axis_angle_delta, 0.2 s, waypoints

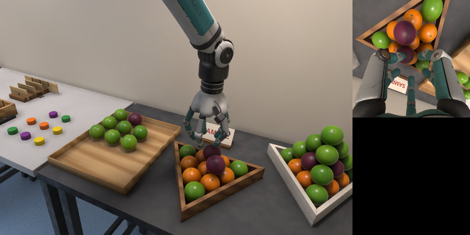R 685 -37 979, 0 0 -100, -6 100 0, 55, tips 0 -36 147, 35 -12 147, 21 28 146, -21 29 146, -34 -11 146. Base. Camera 194 -467 1404, 57 66 -49, 77 -64 4

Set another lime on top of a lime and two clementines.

position: -1.2 5.0 0.9; rotation: 0.00 0.02 1.00 5.7; gripper: 5.7; thumb: 0.0 0.0 0.0; index: 0.0 0.0 0.0; middle: 0.1 0.1 0.0; ring: -0.1 0.1 0.0; little: -0.1 0.0 0.0
base: 0.0 0.0 0.0
